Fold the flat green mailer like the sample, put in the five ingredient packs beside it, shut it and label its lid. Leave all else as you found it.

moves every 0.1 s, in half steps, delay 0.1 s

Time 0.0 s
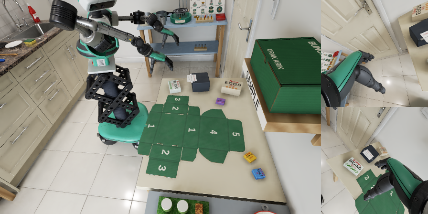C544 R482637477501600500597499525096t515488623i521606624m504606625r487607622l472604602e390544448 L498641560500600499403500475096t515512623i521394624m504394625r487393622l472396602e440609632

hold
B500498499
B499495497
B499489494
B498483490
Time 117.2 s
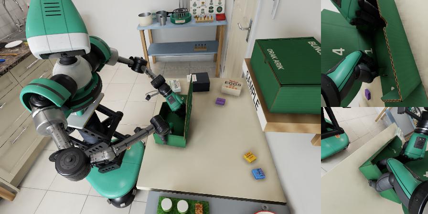C544 R484682384514598487497514599022t519532623i523571625m507566627r489544556l478541551e410626324 L507678427549584523472491595000t514461623i523449624m506450625r490457556l478458551e444648515

Lt510470485m498518488
hold
R500492500512500499500
R500490498516500498500
R500490498516500500500t501528489i498483496m499481488
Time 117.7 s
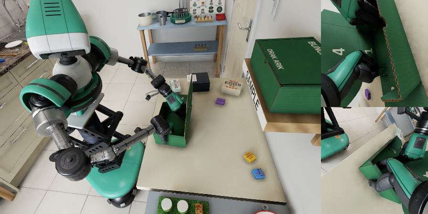C544 R484682384514598489496512599022t519532623i523571625m507566627r489544556l478541551e409626323 L507678427549584523472491595000t514461623i523449624m506450625r490457556l478458551e444648515

R500490496516500500500
hold
R502492498512502499500
Lt505469485i497513494m498516491
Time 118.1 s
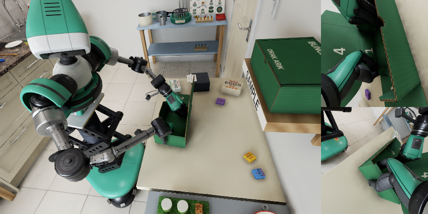C544 R484682384513599493495508600023t520531623i523571625m507566627r489544556l478541551e409627323 L507678427549584523472491595000t514461623i523449624m506450625r490457556l478458551e444648515

hold
Rt499523492i499488497m498486493
R500494498t499508498i500496499m499495497
R500496498t500501500i500499500m501500500r500500501
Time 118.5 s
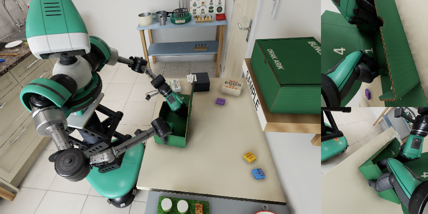C544 R484681384513599493496507600024t520530624i523571625m507567627r489544557l478541551e409627323 L507678427549584523472491595000t514462623i525450624m507450625r490457556l478458551e444648515

R500498498t500501500i500499500m501500500r499500500
Rr500500499
R500498502504506498500r500500499
R498492502501510496500t500503499
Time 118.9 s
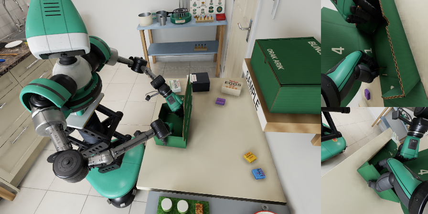C544 R484681384514599497497504600026t520528624i523571625m508567627r489545557l478541551e407627322 L507679427549584523472490595000t514462623i525450624m507450625r490457556l478458551e444648515

R498488500501510496500t500504499
R498488500503512496500m500499499 Lt506468484m498515491
R500490500508518497500t500504499m500498499
R504492500514524496500t500505499i500499500
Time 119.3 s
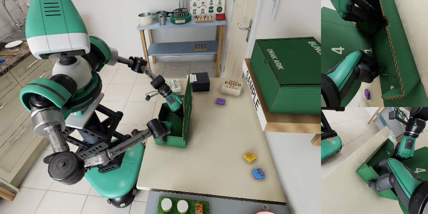C544 R483679384516599497504503600026t520528624i523571625m508568627r489545557l478541551e405627320 L507679427549584523472490595000t514462623i525450624m506450625r490457556l478458551e444648515

R506494499518530496500t495499500i500495500m499495498r501496510l501498508
R506496497520532496500t496503500i500498500m498494498r501496509
R504498498514520498500t497508498i500497499m499493497r501498504l501499504
Rt500509498i500499499m499496498r500500497l501501498
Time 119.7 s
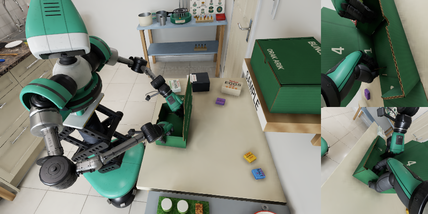C544 R484677384520598506527489596025t516527625i523568625m506565626r490541565l478539558e397627317 L507679427549584523471490595000t514462623i525450624m506450625r490457556l478458551e444648515

R502500502500500500500t501507499m500496499r500500497
Rr500500497l500500498
R502500502t501508498m500496499r500501498l500500499 L503510506500500502500t506470485i495512494m499514492
R504502500t502515496i500497500m500493498l500500499 L501510512500512502500t506473488i495510495m499512493
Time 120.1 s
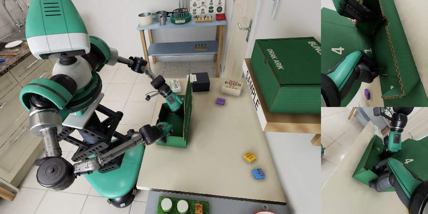C544 R484677384520598506527488596023t516527625i523567625m507564626r490541561l479540555e397627317 L507679427549584523472490595000t514462623i525450624m506450625r490457556l478458551e444648515

R506502497t503522493i499493499m499490497r500501498l500501498 L500508518500524502500t506475489i497509495m499511494
R505502495m499490496r500501497 L501506520500530502500t506477490i499508496m498510494
R505502495500498500500t502520493i500495498m499489495l501501498 L501506520500532502500t505478491m497509495
Rt503518494i500495499m499488496r500501498l500501498 L501506520500532502500t505479492
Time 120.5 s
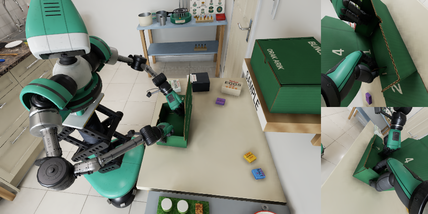C544 R484678383520598506527488596016t517533624i523563624m506563626r490542559l478541553e397627317 L507679429552584516486490599000t515462623i523449624m507450625r490457556l478458551e443646520

R504502498 L501504522500530502500t505480492
R502504498r499501499 L501504520502532502500i498508497
R502504498 L500502518500530502500t505481493
R502506498 L501502512500518500500
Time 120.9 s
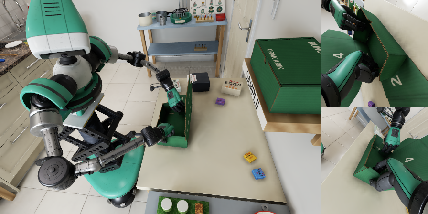C544 R485678382520598507526488596014t517534623i523563625m506563626r490543557l478542551e398628317 L506679433554584502512490599000t514462623i523449624m505450625r490457556l478458551e442642527

R500508498
R500510498 L500502502
R500512498t504516494i499495498m500488495r500500499 L500502502500500502500
R500514500
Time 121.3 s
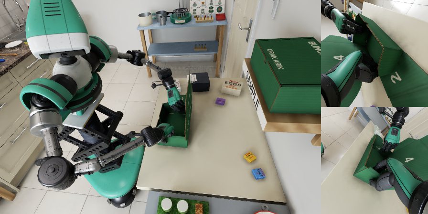C544 R485678382520598507526488596013t517535623i523563625m506563626r489543556l478542551e397628317 L506679434555584499517490598000t514462624i523449624m505450625r490457556l478458551e442641527

R500514500 Lm501508496
R500516500
R500518500e500498500
R500520500
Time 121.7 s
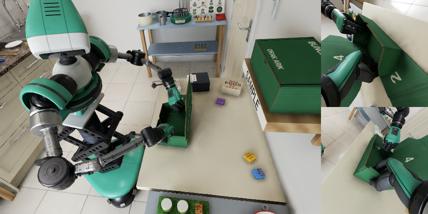C544 R485678382521598507526488596012t517535623i523562624m507562626r490543556l478542551e398628317 L506679434554584499517490598000t515462624i523449625m507450625r490457556l478458551e442641527

R500522500
Rt505515495m499489496
R500524498t500515495i500497499m499489495
hold
hold
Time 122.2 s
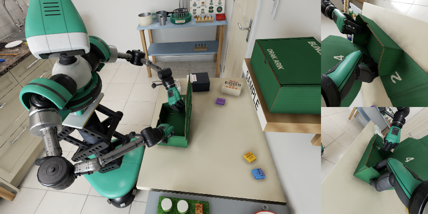C544 R485679382521598507526488596012t517535623i523562624m507562625r490543556l478542551e398627317 L506679434554584499517490598000t515462624i523449625m507450625r490457556l478458551e442641527

Rt500512496m499492497
R500524500t500504499i500499500m500497499
Rt500499500i500501500m500501500 Li498507497
Rt500499500i500502500
Ri500502500m500502500
Rt500501500
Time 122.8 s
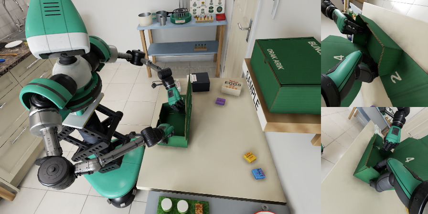C544 R485679383521597507526488596017t516531623i523563624m507564625r490543554l478542551e398627317 L506679434554584499517490598000t515462624i523448625m507450625r490457556l478458551e442641527

hold
R498520498t501501499r500500502
Rt501502499m500499500
R498520500r500500503
hold
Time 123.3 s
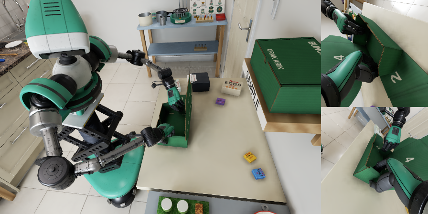C544 R486679383522597506526488596019t516530623i523564624m507565625r490543554l478542551e398628317 L506679434554584499517490598000t515462624i523448625m507450625r490457556l478458551e442641527

hold
Rt501503499m500499500r500500503
hold
Rt501504499m500498500
Ri499499500r500500504
hold
Rt501505499
Ri501500500
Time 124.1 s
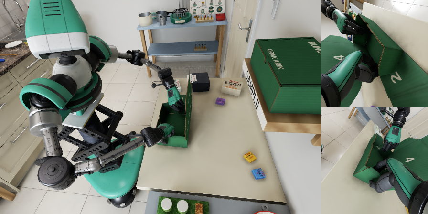C544 R486679383522597507526488596019t516531623i522564624m507564626r490544555l478542551e398628317 L506679434554584499517490598000t515462624i523448625m507450625r490457556l478458551e442641527

Rm500499499r499499503
R498524500497500506500t501505499
R498526500495500507500
R498526500493500507500
R498528500493500507500t501506499
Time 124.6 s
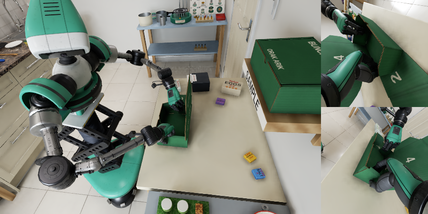C544 R486679383522598504526490596018t517531623i524564624m507564625r489543555l478542551e398627317 L506679434554584499517490598000t515462624i523448625m507449625r490457556l478458551e442641527

R498530500493500507500
R498530500495500507500r500500504
L502504500
Rm499499500
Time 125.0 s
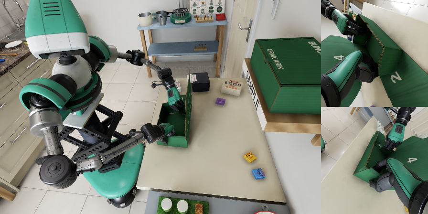C544 R486680383521598500527495596018t517531623i524564624m507564625r489543555l478542551e399627318 L506679434554584499517490598000t515462624i523448625m507450625r490457556l478458551e442641527

Rr501500504
Rt501506498
Rm500499500r500500505
hold
Rt500507498 Lt502488496i499504498m499505497
R496526499 Lt500498500i500501500m500501500
